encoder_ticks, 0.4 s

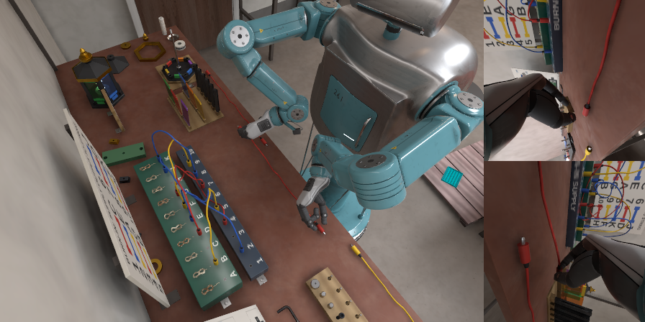R joints 105 11 -135 132 44 -111 101, 395 -202 44, 18 -74 -65, 98 20 4, 2, tips 14 33 124, 16 57 125, 7 44 66. L joints 106 10 -133 126 55 -111 106, 395 215 46, 2 76 -64, -100 -1 -4, 10, tips 15 -29 125, 15 -64 125, 6 -43 75. Torso joints 289. Base. Camera 753 401 890, -28 -48 -83, -85 52 -2
3243,2170,512,3546,2552,780,3203,2,14,33,124,16,57,125,7,44,66,3252,2165,531,3486,2674,779,3259,10,15,-29,125,15,-64,125,6,-43,75,289,0,0,2048

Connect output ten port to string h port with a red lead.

3242,2168,514,3544,2554,778,3202,1,15,40,123,17,51,124,6,44,66,3218,2147,513,3491,2652,770,3282,10,15,-29,125,15,-64,125,6,-44,75,289,0,0,2048
